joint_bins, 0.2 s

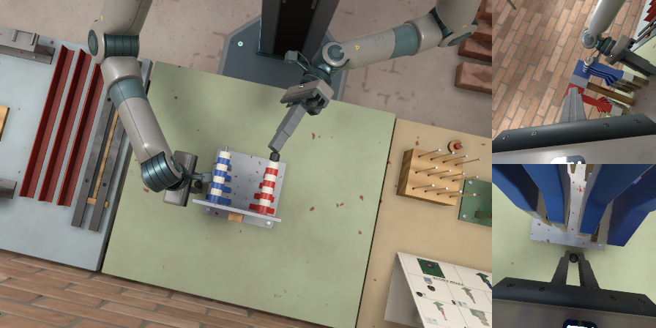R joints 29 26 -39 96 47 -94 -51, 558 -165 17, 0 20 -98, 100 0 0, 21. L joints -9 23 -54 127 -86 -38 21, 442 13 247, 93 -33 18, 0 -50 -87, 0. Torso joints 845. Base. Camera 594 -15 1166, -10 -3 -99, -22 98 -1

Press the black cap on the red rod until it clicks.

128 128 128 127 128 128 128 0 131 127 130 126 132 129 127 0 128 128 128 128
